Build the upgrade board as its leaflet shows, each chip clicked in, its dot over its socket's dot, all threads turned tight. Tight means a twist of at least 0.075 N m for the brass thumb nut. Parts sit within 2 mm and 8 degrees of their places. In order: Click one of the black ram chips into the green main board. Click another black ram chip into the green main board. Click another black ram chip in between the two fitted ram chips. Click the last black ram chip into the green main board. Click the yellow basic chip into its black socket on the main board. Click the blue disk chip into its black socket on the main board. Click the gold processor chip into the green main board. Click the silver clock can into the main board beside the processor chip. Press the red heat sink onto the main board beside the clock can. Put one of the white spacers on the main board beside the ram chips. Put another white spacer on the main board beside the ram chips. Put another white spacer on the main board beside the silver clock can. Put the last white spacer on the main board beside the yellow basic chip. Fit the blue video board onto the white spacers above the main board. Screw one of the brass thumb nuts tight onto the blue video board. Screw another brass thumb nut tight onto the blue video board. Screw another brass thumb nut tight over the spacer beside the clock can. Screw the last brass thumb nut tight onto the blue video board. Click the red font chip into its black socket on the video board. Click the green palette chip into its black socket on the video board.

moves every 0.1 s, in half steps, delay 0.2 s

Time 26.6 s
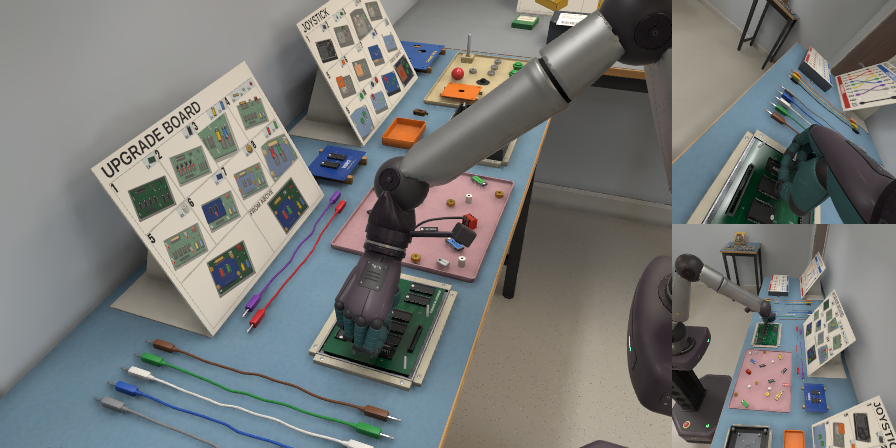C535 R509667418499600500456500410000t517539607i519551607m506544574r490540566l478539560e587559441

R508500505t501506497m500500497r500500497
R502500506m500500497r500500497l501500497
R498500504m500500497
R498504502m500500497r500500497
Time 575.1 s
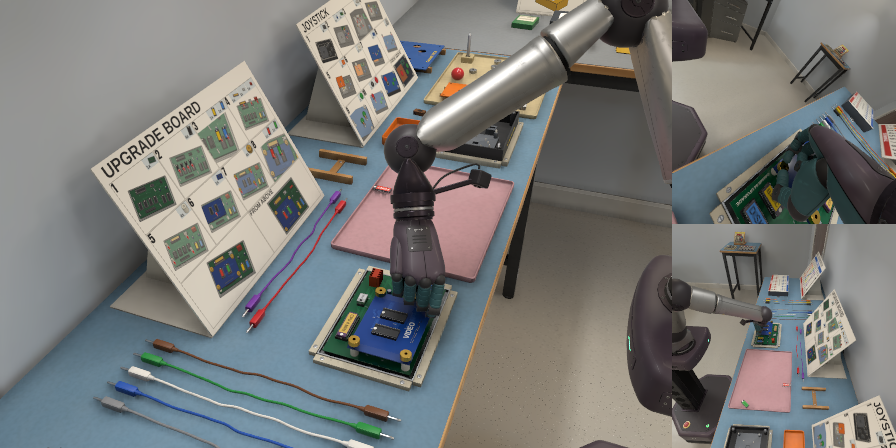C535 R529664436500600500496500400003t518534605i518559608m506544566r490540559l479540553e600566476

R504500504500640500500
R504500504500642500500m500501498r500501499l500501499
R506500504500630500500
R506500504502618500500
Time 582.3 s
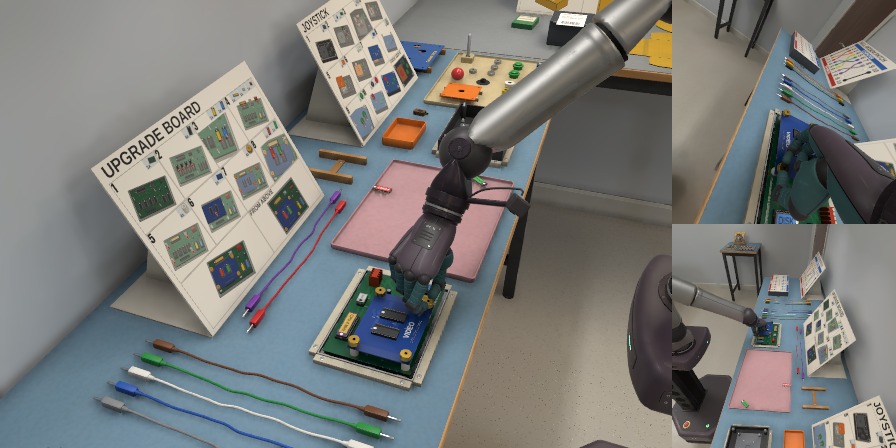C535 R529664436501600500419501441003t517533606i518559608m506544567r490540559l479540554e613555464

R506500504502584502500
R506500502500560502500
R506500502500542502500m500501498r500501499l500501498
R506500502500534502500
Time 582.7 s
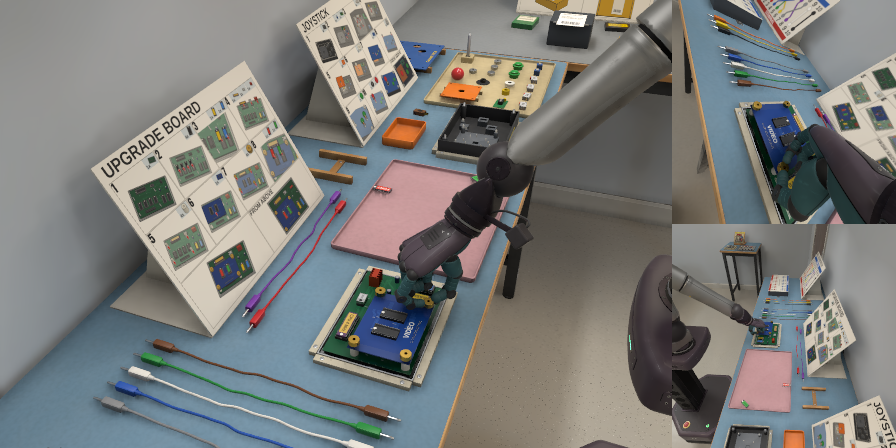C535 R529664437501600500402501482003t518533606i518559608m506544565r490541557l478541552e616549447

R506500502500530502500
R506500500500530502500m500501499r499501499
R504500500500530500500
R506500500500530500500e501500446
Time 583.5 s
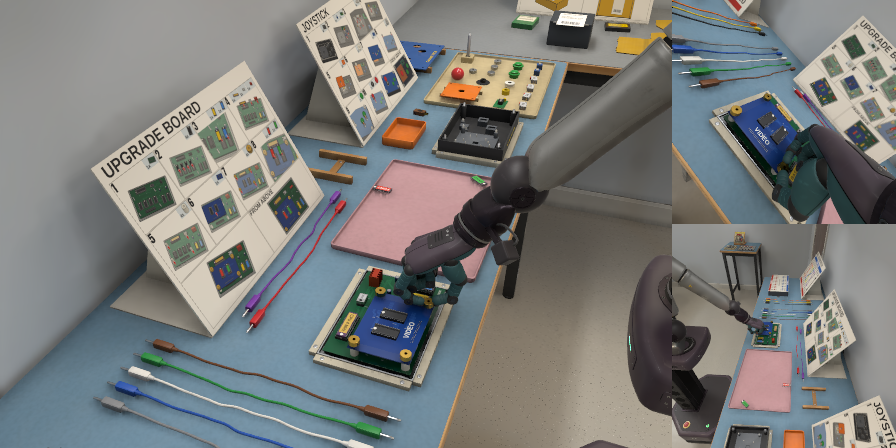C535 R529664437501600500401501512004t518533606i518559608m506545562r489542556l478542551e617548430

R504500500500536500500
R504500500500538500500
R504500500500540502500e500510434
R504500500500538502500
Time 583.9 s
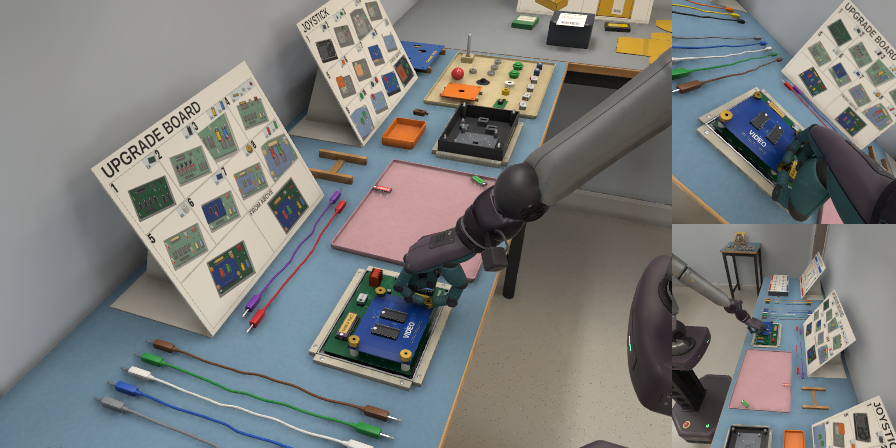C535 R529664437501600501405501532004t518533606i518559608m506545562r489542556l478542551e617548420

R504500500500538502500
R504500500498538502500
R504500500498554502500
R504500500500586502500e486538397
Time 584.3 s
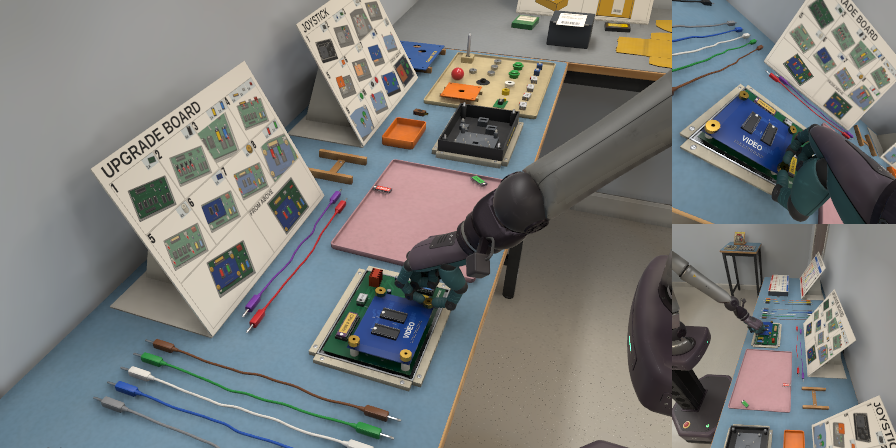C535 R530664437501600501414500551004t518533606i518559608m506545562r489542556l478542551e616550410

R504500500500618502500
R504498498500638502500
R504500498500636502500t500503499i501496498
R504500496500620502500t500501500i500499500
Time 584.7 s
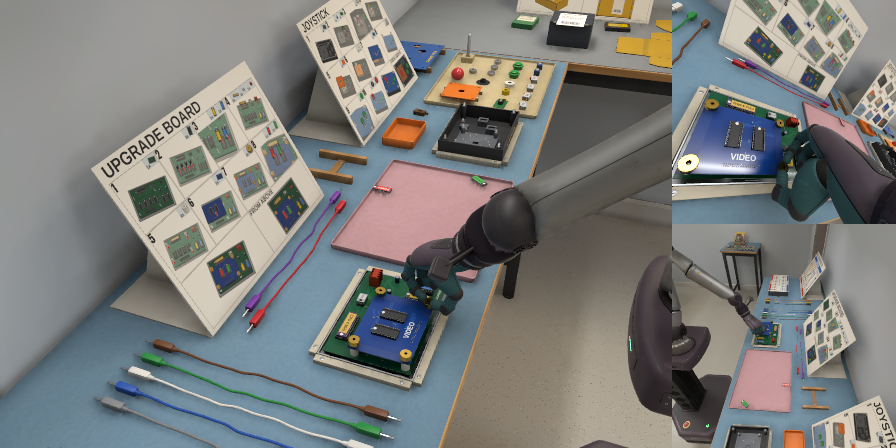C535 R530664436501600501451500587004t518533606i518559608m506545562r489542556l478542551e613558393

R502500498500580502500t500498500i500502500
R502500500500520500500t500495501i499504499
R502500502498460500500t500495500i499504499
R502498504498408500500
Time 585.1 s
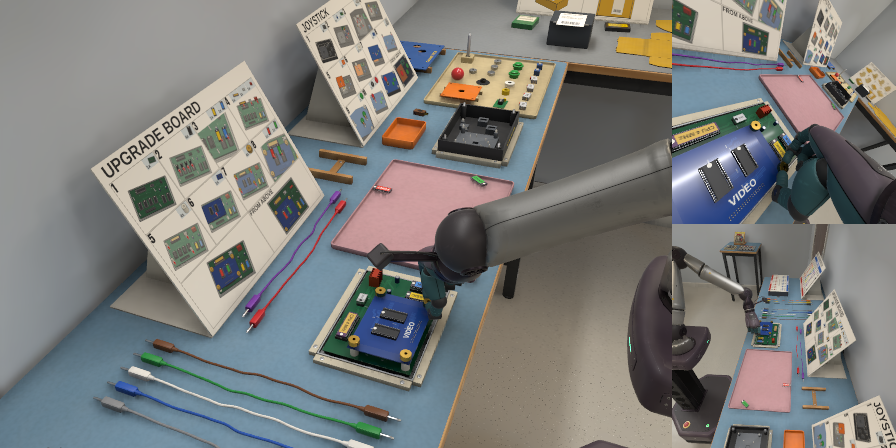C535 R530664436500600501496499600008t518530607i518562608m506545562r489542556l478542551e605566383

R502498504498376500500t500500499i500503500m500499505r500498503l500499501
R500500502498360500500m500499506r500498506l501498505
R500500500500370500500t500501500r501498506l500498504
R500500500500402502500m500500506r500500503l501498506
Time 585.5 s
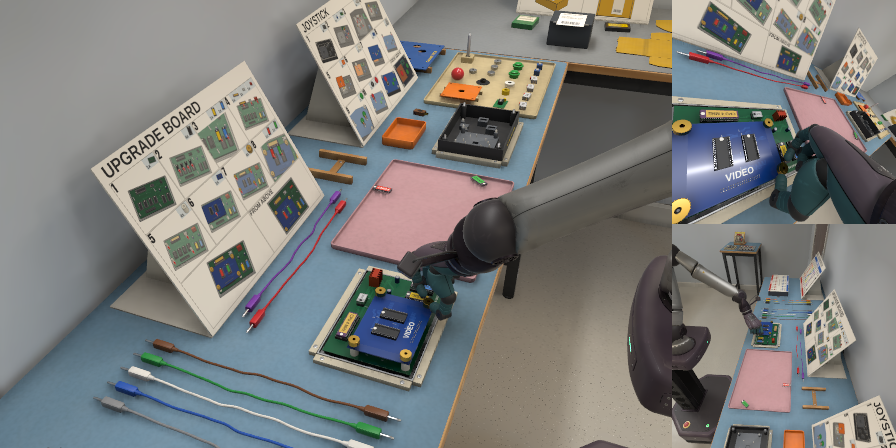C535 R530664437501600500444500583011t518529606i518565608m506544566r490541559l478541552e613556396

R500498498500432502500m500500505r500500502
R502498500498454502500m500499505r500500502l501500504
R502498500498462502500r500499503l500500502
R502498502498464502500r500500502e503488556
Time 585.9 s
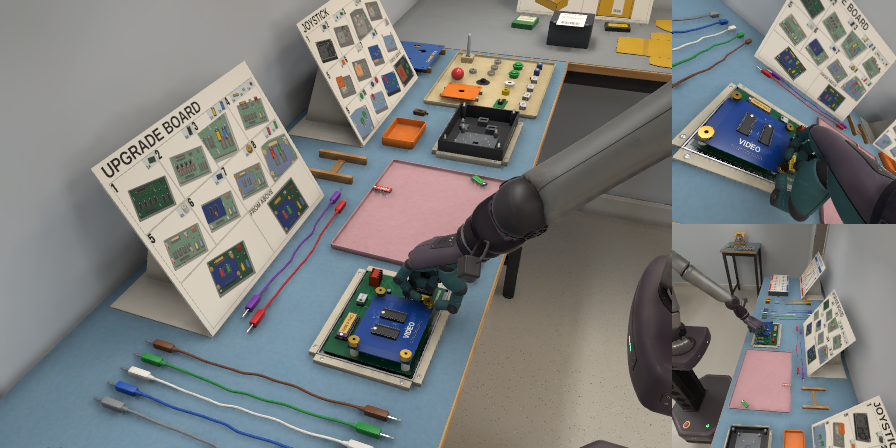C535 R530664436501600501412500548011t518529606i518565608m506544573r490540563l479539558e616550411

R500498502500464500500r500500502
R500500502500464500500
R500500502500466500500
R502498502498468500500
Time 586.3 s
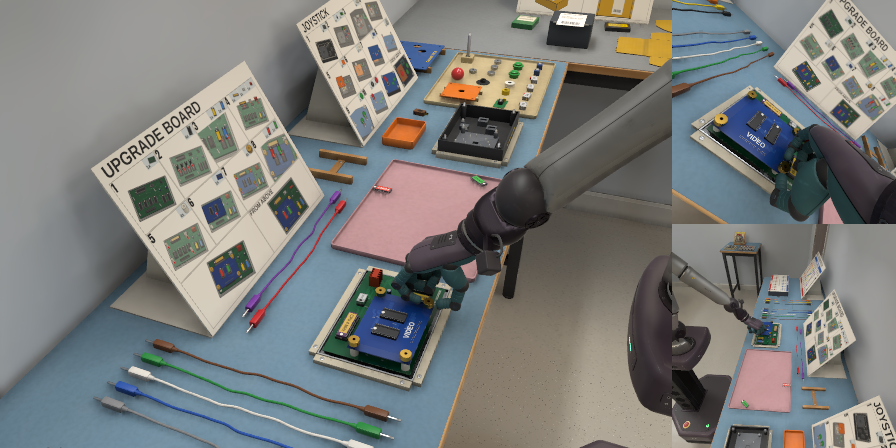C535 R530664436501600501404501529010t518529606i518565608m506543574r490540565l478539559e617548420

R502496502498470500500
R502496502500472500500
R500496500500472502500
R500498500500472502500e501502548
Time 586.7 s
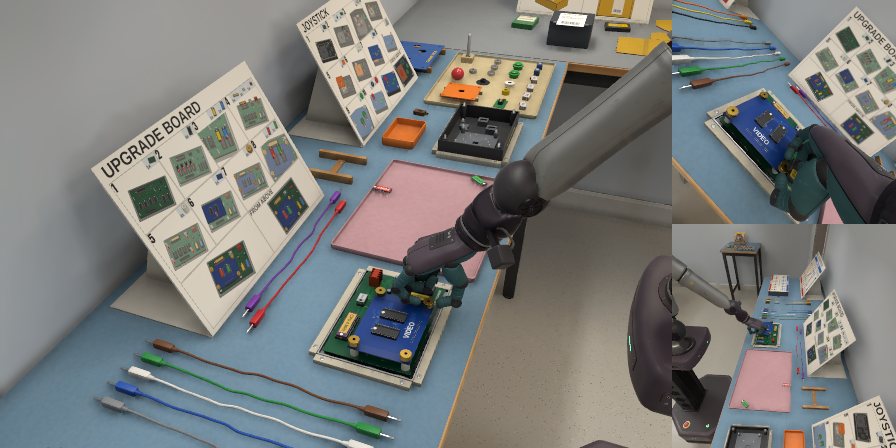C535 R530664437501600501401501510010t518529606i518565608m506543574r490540566l478539559e617548431

R500500500498474500500
R502498500500474500500
R502498500500472500500
R502498500500472500500
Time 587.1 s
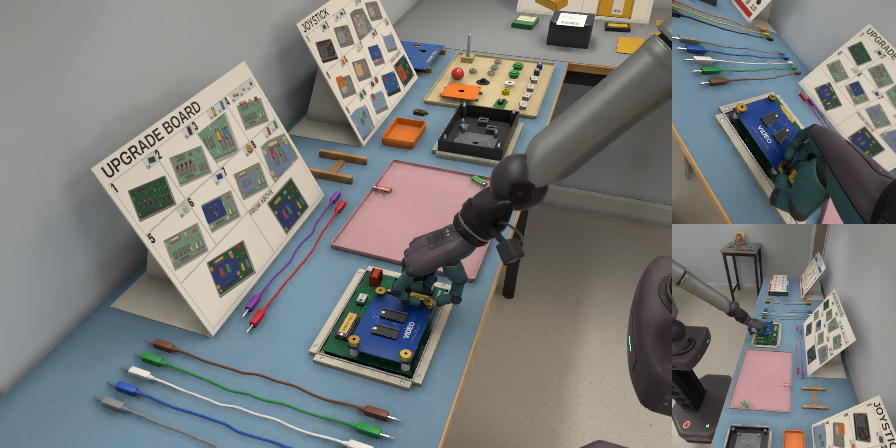C535 R529664437501600501400501498010t518529606i518565608m506543574r490540566l478539559e617548439

R500498500498472500500e499506548
R500498500498462500500
R500498500498440500500
R500498500498420502500e488530605
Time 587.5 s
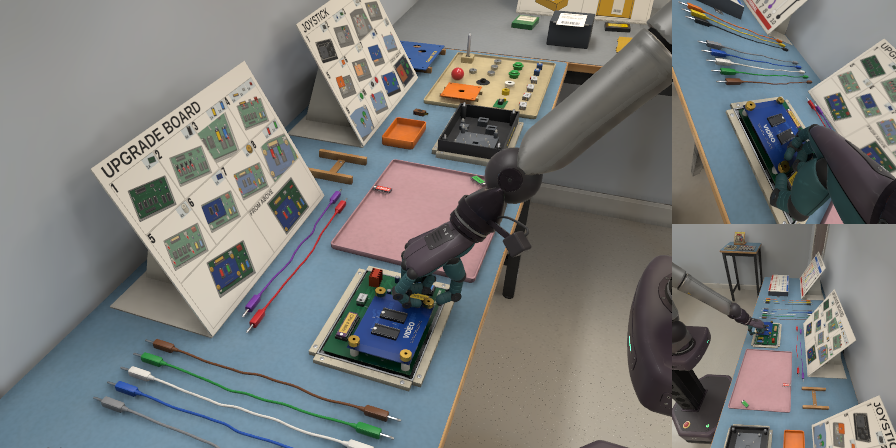C535 R529664436501600501402501481010t518529606i518565608m506543574r490540566l478539559e617549446

R498496500498398502500t500505500i500495500
R498496500498380502500
R498496498498366502500
R500498500500358500500t500498500i501495500
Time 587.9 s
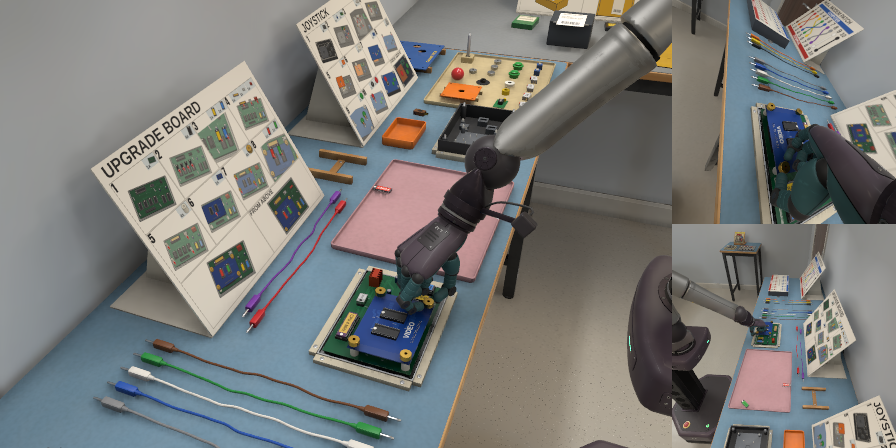C535 R529664436501600500424501435006t518532607i518562608m506543574r490540566l478539559e614554464

R500500500500366500500i501495500
R502502500500384500500i501495500
R504502502500416498500t500501499i500499499
R504502504500450498500t500504498i500497497m500500499r500500499l501500499
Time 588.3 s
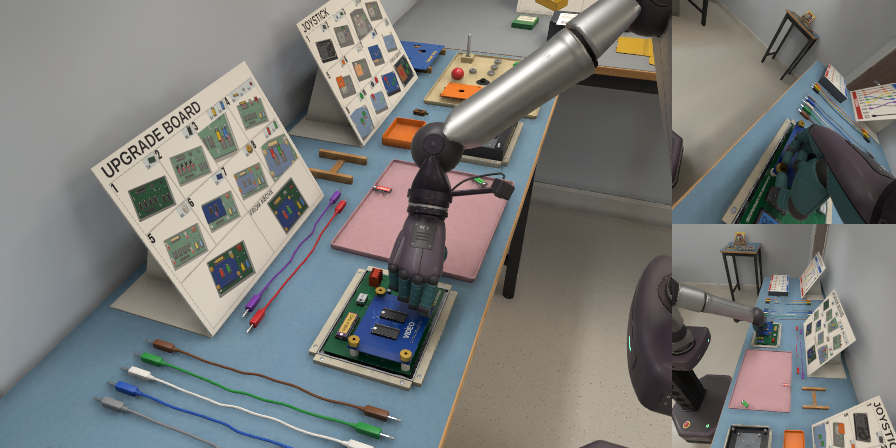C535 R528663435500600500488500401006t518530607i519558608m506543574r490540566l478539559e602566478

Rt500507497i501494496m500500497r500500497l501500497
hold
Rt500506498i501492496m500500497r500500497
R504500502m500500497r500500497l501501497
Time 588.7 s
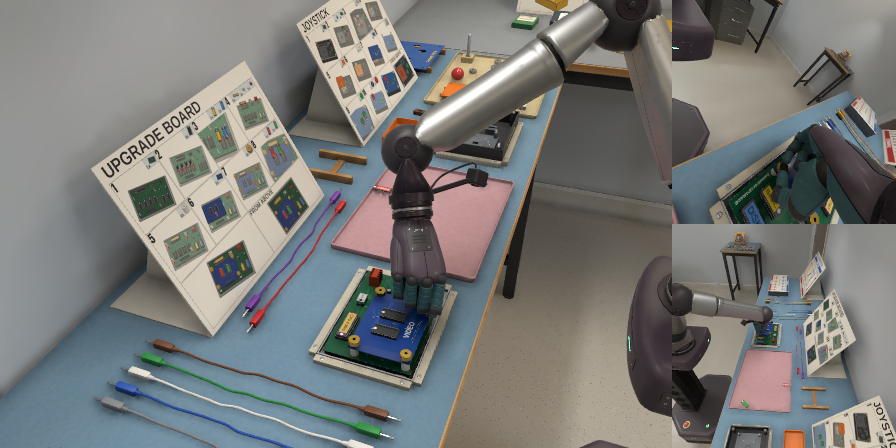C535 R529664435500600500510500400003t518533605i518559608m507543571r490540563l479539557e597570480

R504500502502506500500m500500497
R504500502502526500500m500500497r500500497
R502500502502554500500m500500497r500501497l500500498
R502500502500590502500
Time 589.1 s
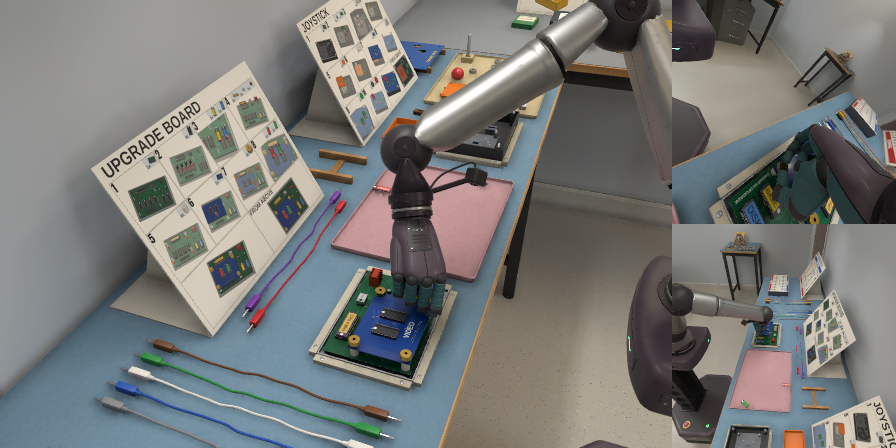C535 R529664436500600500507500400003t518534606i518559608m507543568r490540560l479540554e598569480

R502500504500620502500m500500497r500501498l500500498
R504500504500638502500
R504502504500644500500m500501498r500501498l500501499
R506502504500634500500
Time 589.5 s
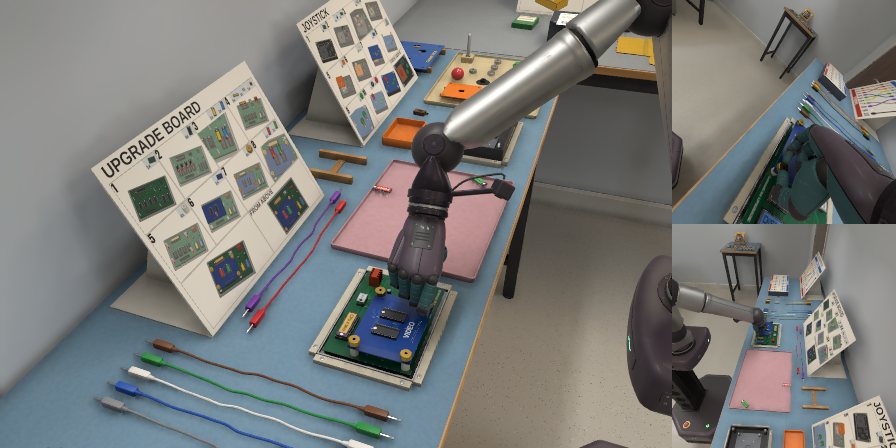C535 R529664436500600500452500412003t518533606i518559608m507543565r490541558l479540552e609560473

R506502504500622500500
R506502502502604500500m500501499r499501499l500501499
R506502502502580502500
R506502500500556502500
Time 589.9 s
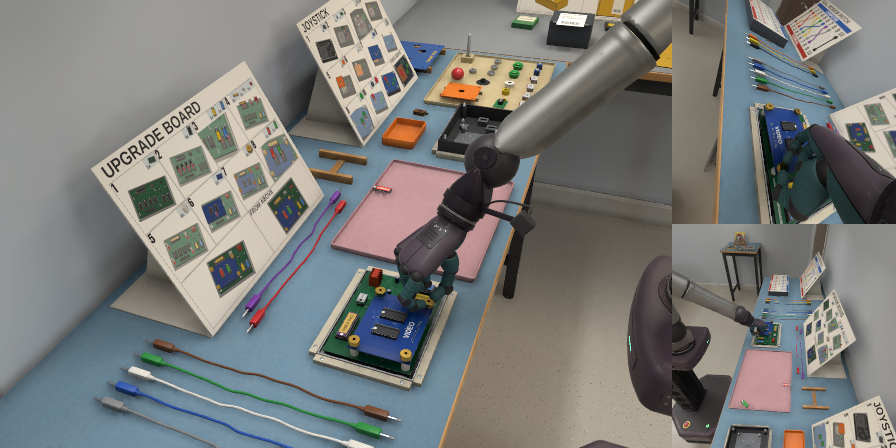C535 R529664437501600500405501469004t517533606i518559608m507545563r490542556l478541551e616551454

R504502500500538502500
R504502500500530500500
R504502500500528500500
R504502500500528500500
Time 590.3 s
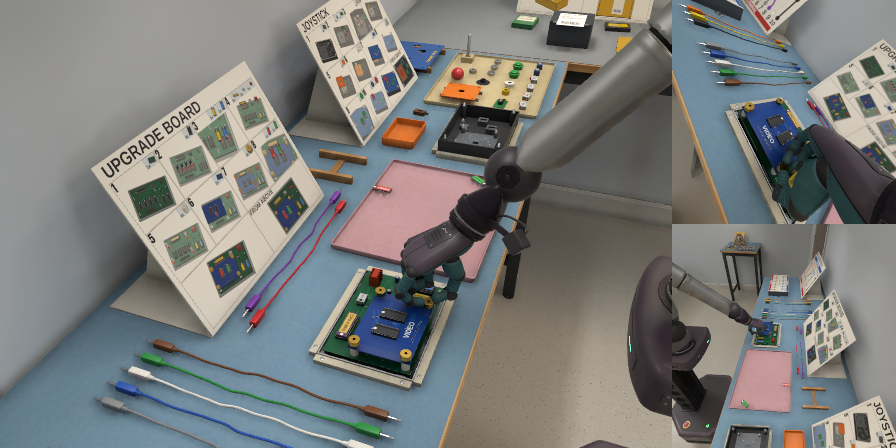C535 R529664437501600500401501490004t517533606i518559608m507545563r490542556l478542551e617548442

R504502500500528500500
R504502500502528500500
R504502500502528500500
R504502500500528500500e499500450
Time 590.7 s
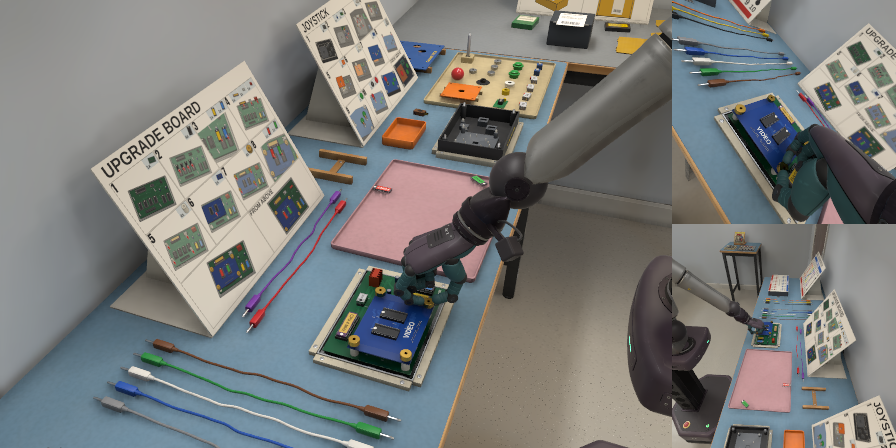C535 R529664437501600500400501505004t517533606i518559608m507545563r490542556l478542551e617548434

R504502500500528500500
R504502500500532500500
R504502500500534500500e498506434
R504502500502536500500e498508432
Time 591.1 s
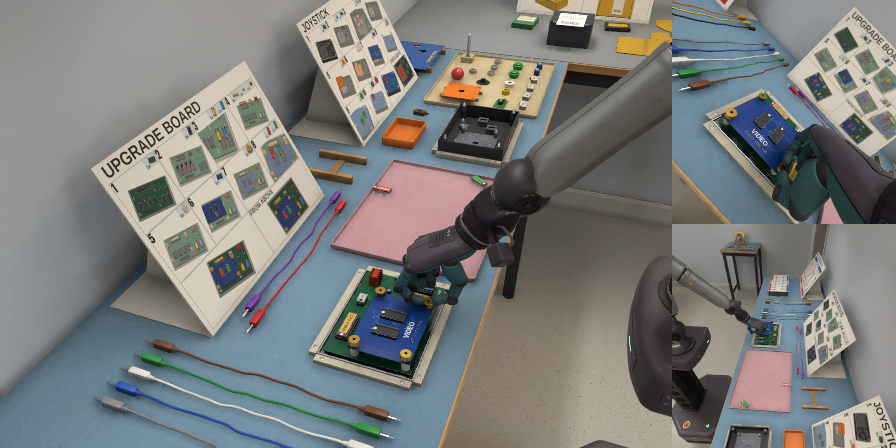C535 R529664437501600500403501523004t517534606i518559608m507545563r490542556l478542551e617548425

R504502500502538502500
R504500500502538502500e498510438
R504500500502538502500
R504500500500538500500
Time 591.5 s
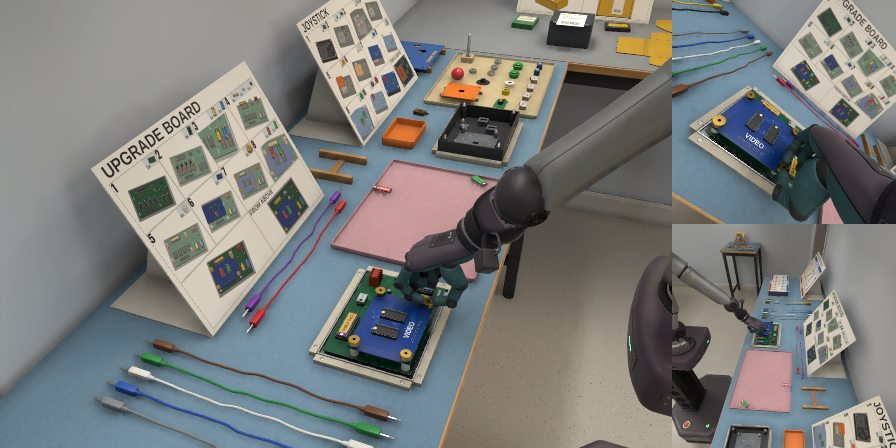C535 R530664437500600500409500542004t517534606i518559608m507545563r490542556l478542551e617549415

R504502500500552500500
R504502500500584500500
R504500500502616500500e468556376
R504500498502638502500
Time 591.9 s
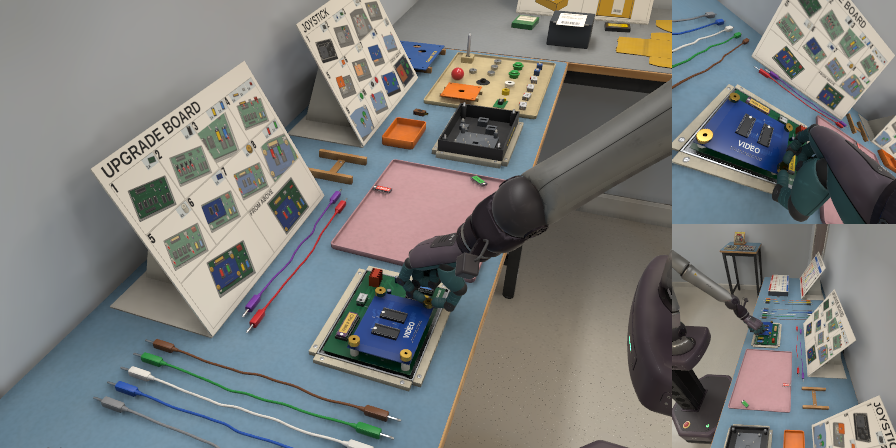C535 R530664437501600500428501570004t518533606i518559608m507545563r490542556l478542551e616552405

R504500498502636502500t501503499i501495498
R504500496502620502500t500501500i500499500
R502500498500578500500t500498500i500502500
R502502498500518500500t500495501i500504499
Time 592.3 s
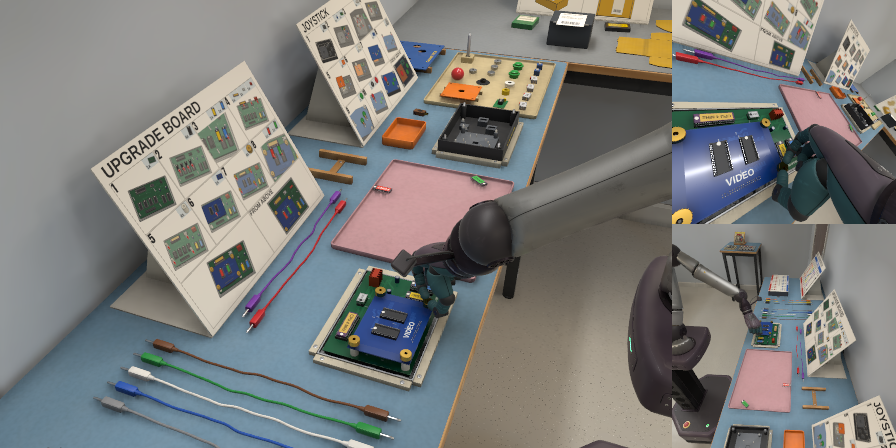C535 R530664436500600501492499600004t518533606i518559608m507545563r490542556l478542551e608563387

R500500502500458500500t500495500i500504499
R502500504500408500500
R500498504500376500500t500500499i499503500m500499504r500500503l500499503
R502500502498360498500t500501500m500499506r500499504
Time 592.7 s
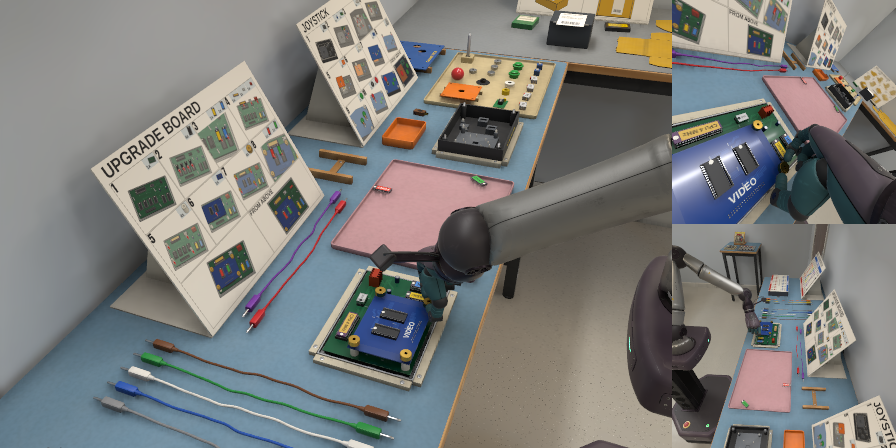C535 R530664436500600501479499598011t518528606i518563607m507545563r490542556l478542551e608562388

R502500500500370500500r500498507l501498506
R502498498500400500500m500500506l500499504
R500498498500432502500m500500505r500500504l500500503
R500498500500454502500m500500505r500500502l500500502
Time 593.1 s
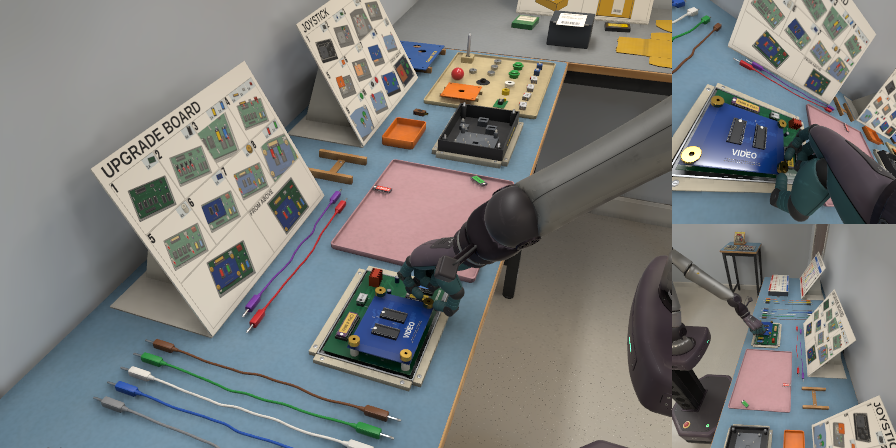C535 R530664437501600500420501560010t518529606i517565607m507544569r490540562l478539556e616552406

R500498502498462502500r500500502
R502498502498464500500r500500502
R500498502498464500500r500500502l501500501
R500498502500464500500l501500501
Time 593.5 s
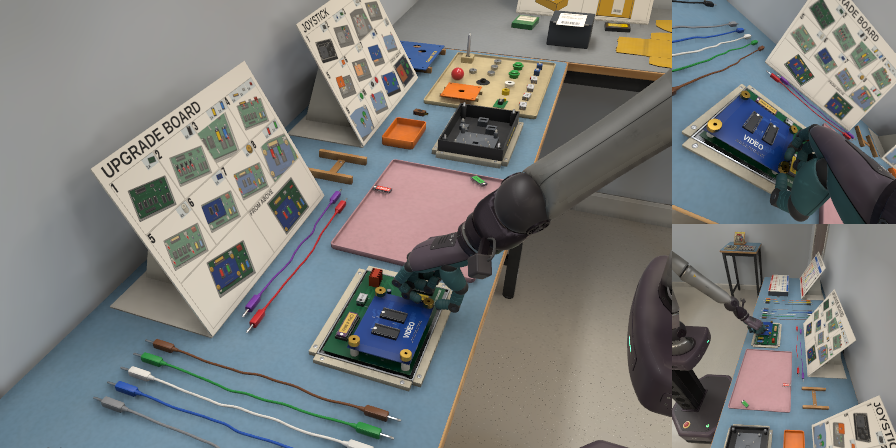C535 R530664436501600500407501536010t518529606i517565608m507544574r490540565l478539558e617549417

R500498502500466500500
R502498502500468502500l500500501
R502498502500470502500e501496552
R502498502500472500500
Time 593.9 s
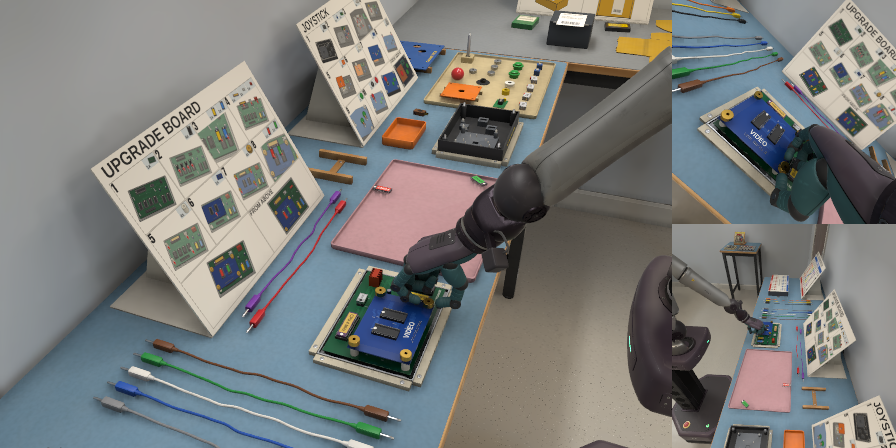C535 R529664436501600501402501520010t518529606i517565608m507544574r490540566l479539559e617548427

R502498500500472500500
R500498500498472500500
R502498500498472500500
R500498500498472500500e501504550
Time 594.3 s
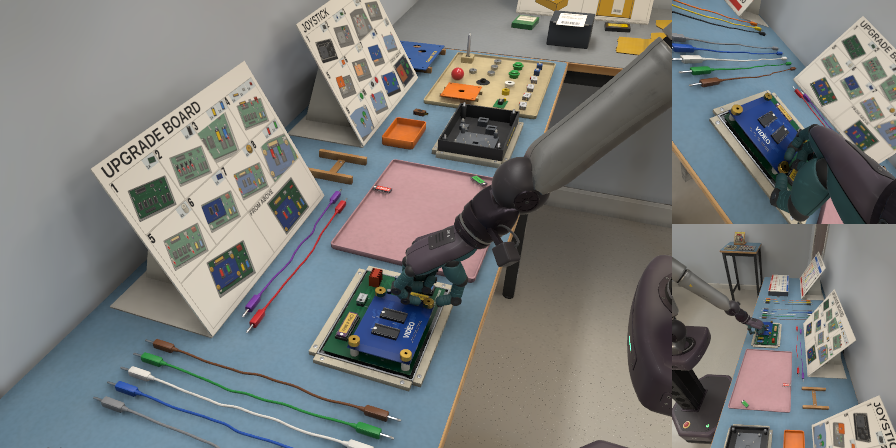C535 R529664436501600501400501502010t518529606i517565608m507544574r490540566l478539560e617548435

R500498500500472500500
R500498500500472502500
R500498500500472502500
R502498502500462500500e498510562
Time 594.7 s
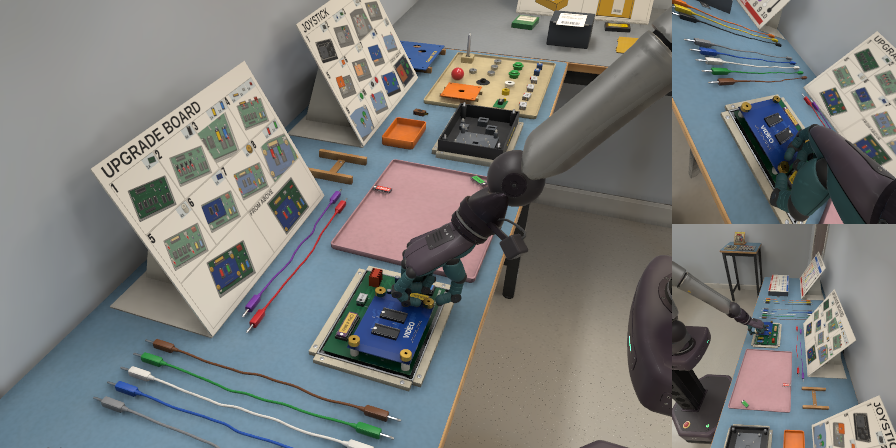C535 R529664436501600501401501489010t518529606i517565608m507544574r490540566l478539560e617548443

R500498500500440500500
R500498500498418500500t500501500i500499500e487532611
R498496500498396500500t500505500i501495500
R498496500498378502500
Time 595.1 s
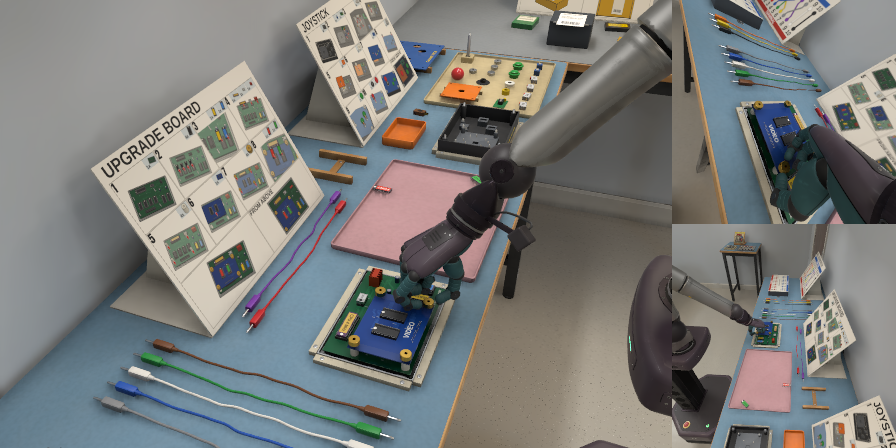C535 R529664436501600501408501461010t518529606i517565608m507544574r490540566l478539560e616551455

R500496498498364502500i501495500
R500498498498356500500t500498500i500495500
R500500500498366500500i500495500
R502502500500386498500i500495500
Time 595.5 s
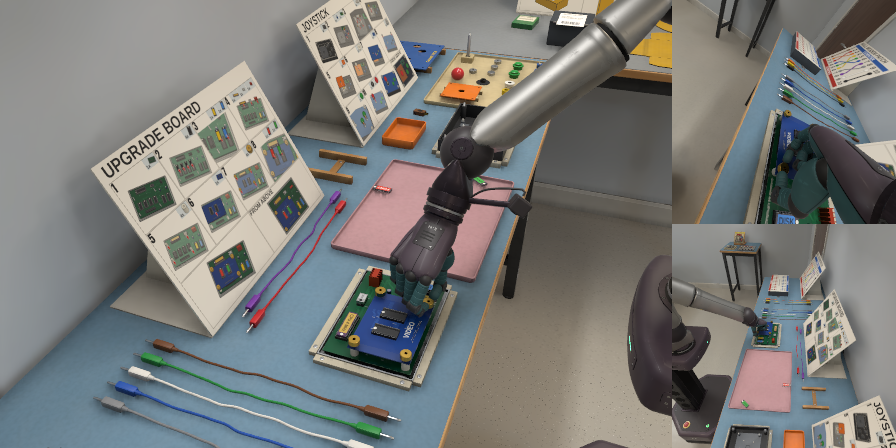C535 R529663436500600500456500410005t518532607i518559608m507544574r490540566l478539560e609561475

R504504502500436498500t500501499i500499499
R504502504502494498500t500504498i501497498m500500499r500500498l501500499
R504502504502556500500t500507497i501494496m500500497r500500497l501500497
R504500504502602500500
